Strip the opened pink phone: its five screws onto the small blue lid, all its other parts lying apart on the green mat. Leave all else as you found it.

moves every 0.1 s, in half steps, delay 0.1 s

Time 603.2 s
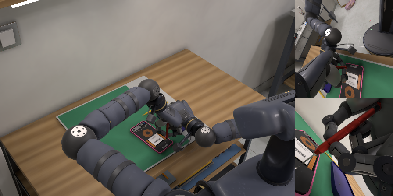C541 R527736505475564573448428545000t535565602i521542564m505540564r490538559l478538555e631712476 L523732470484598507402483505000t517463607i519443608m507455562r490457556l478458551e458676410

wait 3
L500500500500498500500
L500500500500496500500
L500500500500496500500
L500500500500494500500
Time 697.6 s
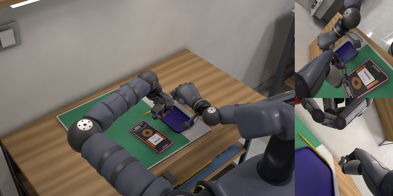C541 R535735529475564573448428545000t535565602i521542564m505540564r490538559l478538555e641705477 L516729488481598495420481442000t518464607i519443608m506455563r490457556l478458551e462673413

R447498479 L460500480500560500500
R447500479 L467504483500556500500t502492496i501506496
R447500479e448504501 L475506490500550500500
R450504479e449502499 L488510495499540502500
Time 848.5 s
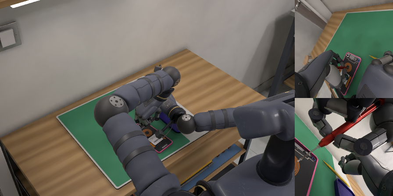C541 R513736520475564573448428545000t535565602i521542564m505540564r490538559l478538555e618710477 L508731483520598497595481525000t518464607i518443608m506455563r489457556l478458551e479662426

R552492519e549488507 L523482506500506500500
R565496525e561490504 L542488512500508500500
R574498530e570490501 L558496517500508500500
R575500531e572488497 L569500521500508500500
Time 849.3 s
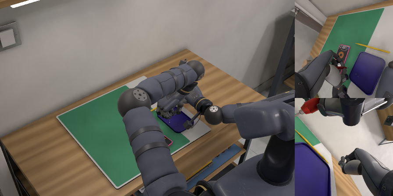C541 R540735532475564573448428545000t535565602i521542564m505540564r490538559l478538555e643705477 L529727489519598494597482514000t518464607i518443608m506455563r489457556l478458551e495661433

R525508510 L556504517501508498500e542538519
R510506503 L535514511500506500500e529528511
L516522506502506501500e515520507
L505522504e503518503
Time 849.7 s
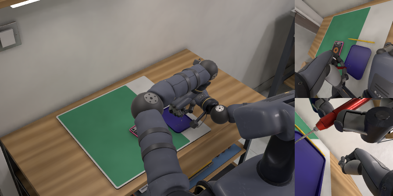C541 R545736534475564573448428545000t535565602i521542564m505540564r490538559l478538555e648704476 L540730492519598493598482509000t518464607i518443608m506455563r489457556l478458551e504668437

L499518502501502498500e497518503
L499514502e496518502
L500510500e497516500
L499508502e497516500
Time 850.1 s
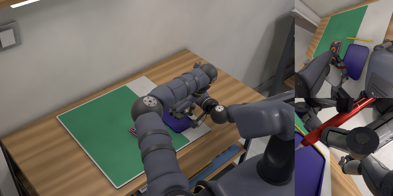C541 R545736533475564573448428545000t535565602i521542564m505540564r490538559l478538555e648705476 L540734493519598493598481507000t518464607i518443608m506455563r489457556l478458551e504673437

L495504503e499508502
L493502505
L493504505
L494504508
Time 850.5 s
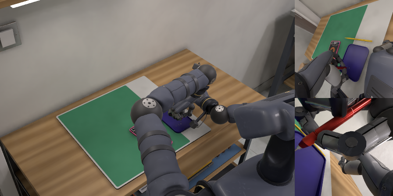C541 R545736533475564573448428545000t535565602i521542564m505540564r490538559l478538555e648704476 L539734494519598493598481507000t518464607i518443608m506455563r489457556l478458551e504674438

L495504509
L495502509
L495500506
L495496506
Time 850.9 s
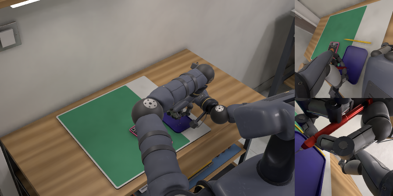C541 R545736534475564573448428545000t535565602i521542564m505540564r490538559l478538555e648704476 L538735496519598493598481507000t518464607i518443608m506455563r489457556l478458551e504675438

L495492506
L497486503
L500484500
L500486500
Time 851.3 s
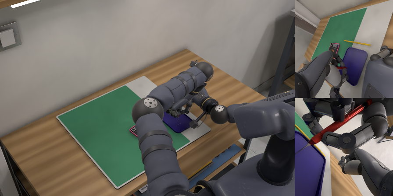C541 R545736534475564573448428545000t535565602i521542564m505540564r490538559l478538555e648704476 L537733497519598493598481507000t518464607i518443608m506455563r489457556l478458551e504674438

L500492500
L500496500
hold
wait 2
L494490498500536500500
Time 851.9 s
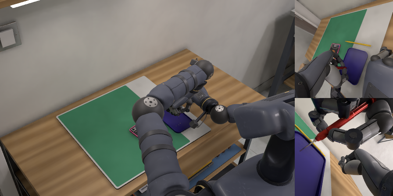C541 R545736534475564573448428545000t535565602i521542564m505540564r490538559l478538555e648704476 L537732497519598493598481507000t518464607i518443608m506455563r489457556l478458551e505673438

L488482495501570498500
L475486490501584498500e430470475
L464494483500586500500t499493497i501505497
R497496497 L460498482500586500500t499493496
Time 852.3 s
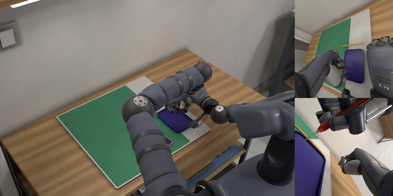C541 R545736533475564573448428545000t535565602i521542564m505540564r490538559l478538555e648705476 L533729495514598485589481459000t518464607i518443608m506455563r489457556l478458551e490668433

R493494496 L460500482500586500500t499492496i501506497
R485494493 L460500480500586500500t500492496e419494451
R478494489 L461500478498588499500
R469496484 L460498480500588500500
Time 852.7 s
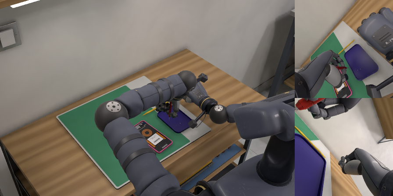C541 R543735533475564573448428545000t535565602i521542564m505540564r490538559l478538555e647704476 L525729491504598480552481417000t517464607i518443608m506455563r489457556l478458551e477668425

R462496484 L460500480500586500500
R457496480 L460500480500586500500e441514446
R454496477 L460498480500586500500e448512447
R451498478 L459500477500586500500e459518456
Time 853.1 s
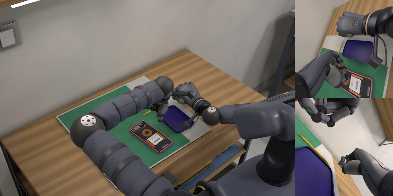C541 R535734529475564573448428545000t535565602i521542564m505540564r490538559l478538555e640706477 L516729487490598482491481402000t517464607i518443608m506455563r489457556l478458551e462670413

R448500478 L459502477500588500500
R448500475e449504502 L458500478500586500500
R448500475e448504501 L460500480500584500500
R449500476e450506498 L472502484500582500500
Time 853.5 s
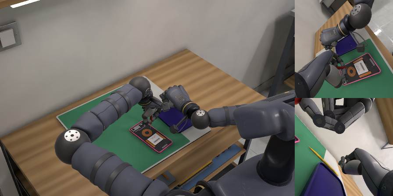C541 R524734524475564573448428545000t535565602i521542564m505540564r490538559l478538555e629707478 L507729482481598491433481428000t517464607i518443608m506455563r489457556l478458551e454675405

R452504476e451508496 L483508489499580502500
R457504480 L494512495499580502500t500493497i501505497
R463504482 L500512500500574500500t500494497
R469504484 L502508501500544500500
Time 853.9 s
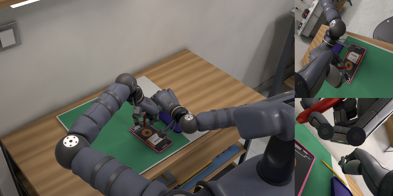C541 R513735519475564573448428545000t535565602i521542564m505540564r490538559l478538555e619709477 L502730480479598503404481479000t517464607i518443608m506455563r489457556l478458551e455680406

R475504487 L500506500500508500500
R482502490 L501504498500490500500
R489504494 L500504500500486500500
R496502499 L499502502500484500500
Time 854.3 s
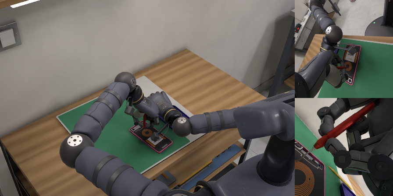C541 R507736516475564573448428545000t535565602i521542564m505540564r490538559l478538555e613711476 L503732480481598506402481494000t517464607i518443608m506455563r489457556l478458551e457682408

L500502500500484500500
L500500500500486500500
L500500500502488501500
hold
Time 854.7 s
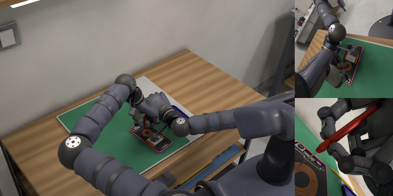C541 R507736516475564573448428545000t535565602i521542564m505540564r490538559l478538555e612711476 L502733480480598504403481483000t517464607i518443608m506455563r489457556l478458551e456682406

hold
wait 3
L500502500
L500504500498498499500
L500504500498496499500
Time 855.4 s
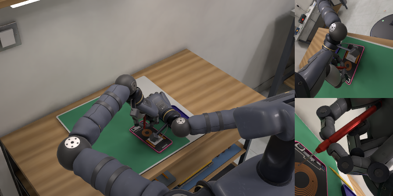C541 R507736516475564573448428545000t535565602i521542564m505540564r490538559l478538555e612711476 L502733480480598504404481480000t517464607i518443608m506455563r489457556l478458551e455682406

L501502498500494500500
L500502497500494500500e497490497
L500500500500494500500e500494500
L500500500e498496499
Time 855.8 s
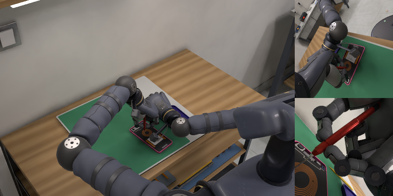C541 R507736516475564573448428545000t535565602i521542564m505540564r490538559l478538555e612711476 L502734480480598503405481476000t517464607i518443608m506455563r489457556l478458551e455681405

L500502500500496500500e500496500
L498502499500496500500e498498499
L500502500500496500500e500500500
Le500502500
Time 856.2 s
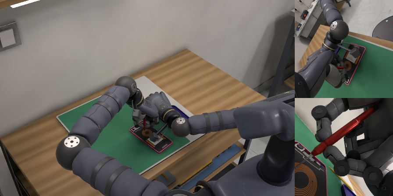C541 R507736516475564573448428545000t535565602i521542564m505540564r490538559l478538555e612711476 L502734480480598502406481473000t517464607i518443608m506455563r489457556l478458551e455681405

hold
hold
Lt500493496
Lt500492496i501506497
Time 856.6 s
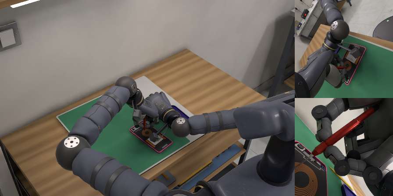C541 R507736516475564573448428545000t535565602i521542564m505540564r490538559l478538555e612711476 L502734480480598502406481472000t517464607i518443608m506455563r489457556l478458551e455681405

L498502499500498500500
L498502499500496500500
hold
L498502499500498500500
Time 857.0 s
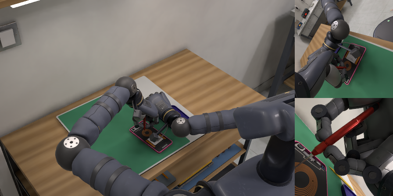C541 R507736516475564573448428545000t535565602i521542564m505540564r490538559l478538555e612711476 L502734480480598501406481471000t517464607i518443608m506455563r489457556l478458551e454681405

hold
L498502499499498502500
hold
hold
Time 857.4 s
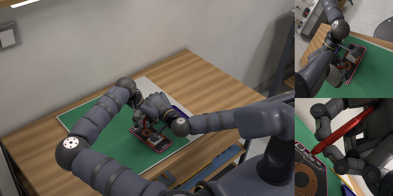C541 R507736516475564573448428545000t535565602i521542564m505540564r490538559l478538555e612711476 L502734480480598501407481470000t517464607i518443608m506455563r489457556l478458551e454681405

hold
L499502502500496500500
L499502502500490500500
L500502500502484501500t501493496
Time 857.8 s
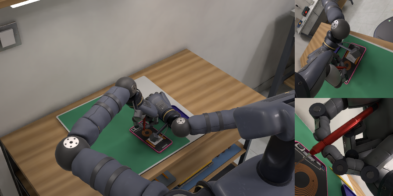C541 R507736516475564573448428545000t535565602i521542564m505540564r490538559l478538555e612711476 L502734480479598500407480468000t517464607i518443608m506455563r489457556l478458551e454681405

L500502500502480501500t501492496
L499502502500476500500
L499502502501470498500
L498502499501468498500
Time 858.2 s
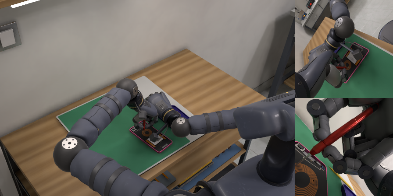C541 R507736516475564573448428545000t535565602i521542564m505540564r490538559l478538555e612711476 L502734480479598498413480455000t517464607i518443608m506455563r489457556l478458551e453680403

L498502499500468500500
L500502500500468500500
L500502500500470500500
L498502499500470500500
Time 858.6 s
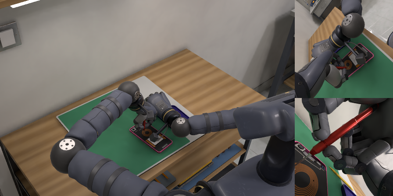C541 R507736516475564573448428545000t535565602i521542564m505540564r490538559l478538555e612711476 L502734480481598493426481436000t517464607i518443608m506455563r489457556l478458551e452679401

L498502499500468500500e498484496
L499502502500468500500
R500500500 L500502500500468500500
L498502499500468500500
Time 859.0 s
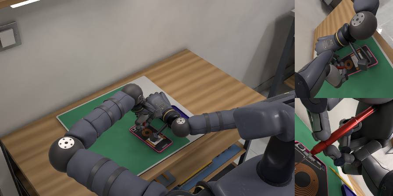C541 R507736516475564573448428545000t535565602i521542564m505540564r490538559l478538555e612711476 L502734480483598489443481420000t517464607i518443608m506455563r489457556l478458551e452676400

L498502499500470500500
L498502499500470500500
L500502500500468500500
L500502500500468500500
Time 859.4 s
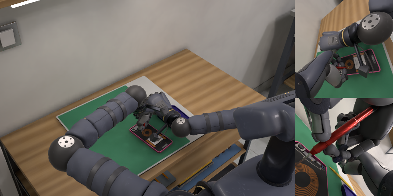C541 R507736516475564573448428545000t535565602i521542564m505540564r490538559l478538555e612711476 L502734479486598485463481409000t517464607i518443608m506455563r489457556l478458551e452675400

L500502500499468502500
L501502498499470502500
L500502497500470500500
L498502499500476500500
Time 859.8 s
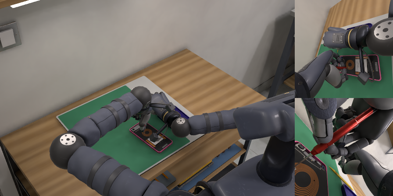C541 R507736516475564573448428545000t535565602i521542564m505540564r490538559l478538555e612711476 L502734479490598482486481403000t517464607i518443608m506455563r489457556l478458551e452674401

L500502500500484500500
L500502500500492500500
hold
hold
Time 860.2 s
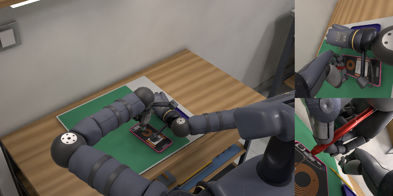C541 R507736516475564573448428545000t535565602i521542564m505540564r490538559l478538555e612711476 L502734479492598482498481402000t517464607i518443608m506455563r489457556l478458551e453674402

L501498498
L501494498497502500500e502488501
L502494501498514499500t500493496i501505497
L502494504500530500500t500494497i501504498
